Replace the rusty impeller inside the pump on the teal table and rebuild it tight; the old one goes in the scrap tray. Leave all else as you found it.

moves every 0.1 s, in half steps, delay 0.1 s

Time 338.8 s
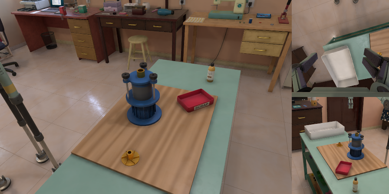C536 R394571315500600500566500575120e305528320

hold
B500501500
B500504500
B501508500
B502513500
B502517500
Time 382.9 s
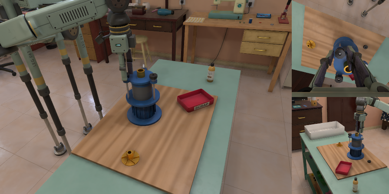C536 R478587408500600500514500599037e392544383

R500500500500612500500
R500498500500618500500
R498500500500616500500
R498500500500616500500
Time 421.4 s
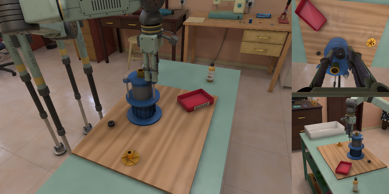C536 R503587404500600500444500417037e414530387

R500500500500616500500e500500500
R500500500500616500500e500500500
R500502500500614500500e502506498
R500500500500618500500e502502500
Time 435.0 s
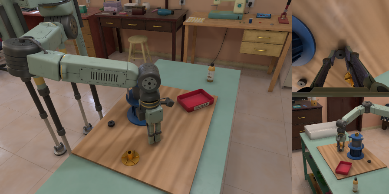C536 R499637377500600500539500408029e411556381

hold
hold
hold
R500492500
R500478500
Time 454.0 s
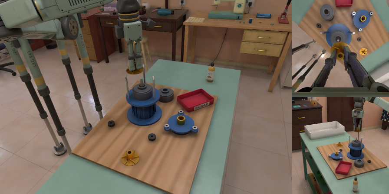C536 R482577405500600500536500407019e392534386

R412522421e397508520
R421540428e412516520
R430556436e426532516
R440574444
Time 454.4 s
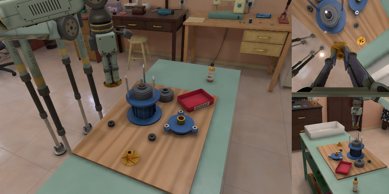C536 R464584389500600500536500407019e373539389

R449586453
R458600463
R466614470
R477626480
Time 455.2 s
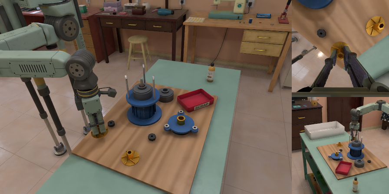C536 R451628377500600500536500407019e362562391

R500538500
R500514500
hold
hold
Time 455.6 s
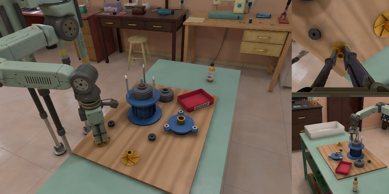C536 R451635377500600500536500407019e362564391

R500502502500500500512
hold
hold
hold
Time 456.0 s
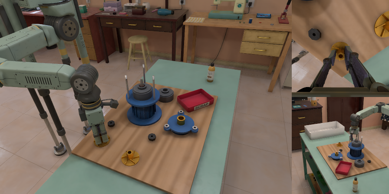C536 R451635377500600500536500407031e362564391

hold
hold
R500492498
R500480498
R500456500
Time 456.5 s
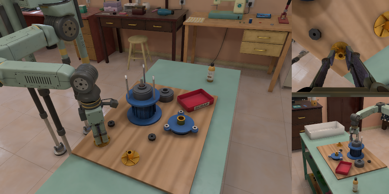C536 R451634377500600500536500407031e362564391

R502430502e496472499
R505404505500500500517
R511384508
R518376515
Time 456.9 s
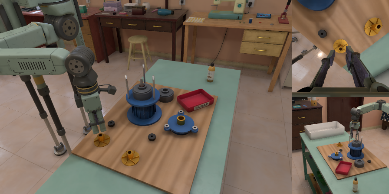C536 R452615378500600500536500407038e362554391

R528376525
R539388535
R548406542
R556420552
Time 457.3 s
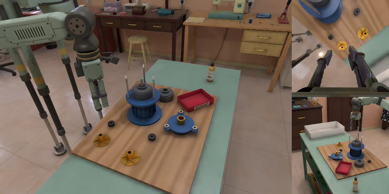C536 R459591385500600500536500407048e370541390

R565436561
R576454569
R585470575
R589488577
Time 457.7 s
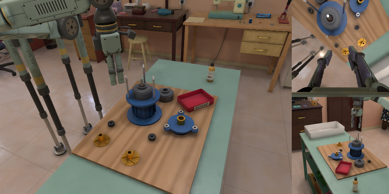C536 R472581397500600500536500407048e381534388

R588508579
R572538567
R549568547
R526580525
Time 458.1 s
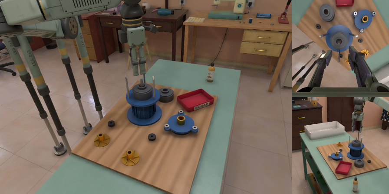C536 R489585412499600500536500407048e402530386

R509572508
R502546500
R498522500
hold
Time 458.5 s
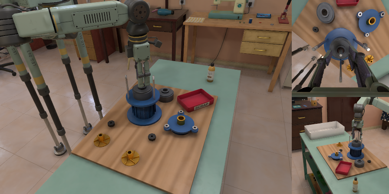C536 R491598414500600500536500407048e406536384

R500500500
hold
R500504500
R500514500
R500520498
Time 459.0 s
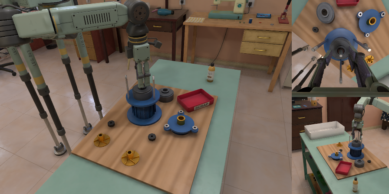C536 R491598414500600500536500407048e406537384

R500520498
R500514500500500500460
R500506502500500500460
R500500500500500500460
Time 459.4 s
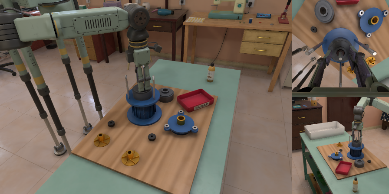C536 R491602414500600500536500407048e406538383

R500500500500500500460
R500500500500500500463
R500500500
hold
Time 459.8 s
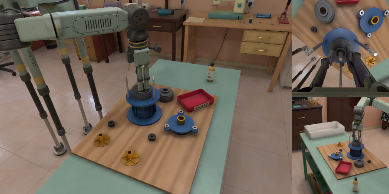C536 R491602414500600500536500407034e406538383

hold
hold
hold
R500492500
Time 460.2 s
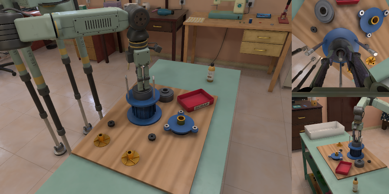C536 R491602414500600500536500407034e406538383

R500476500
R500460500
R500450500
R500446500
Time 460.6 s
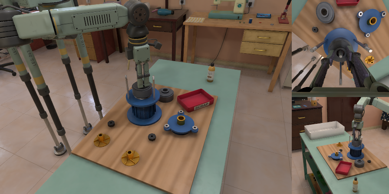C536 R491596414500600500536500407033e405535384

R500446500
R500444500500500500500
R500440500
R499434496
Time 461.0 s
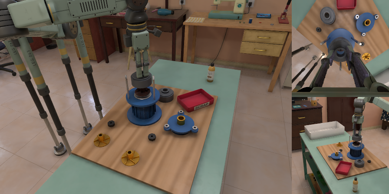C536 R491584414500600500536500407033e405529386

R494424489
R483428467
R468452438
R457480414
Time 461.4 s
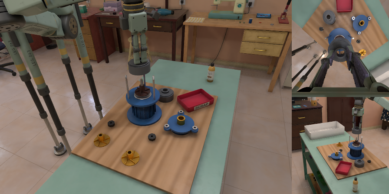C536 R488570409500600500536500407033e401525388

R452498401
R453518405
R458544420
R468574436
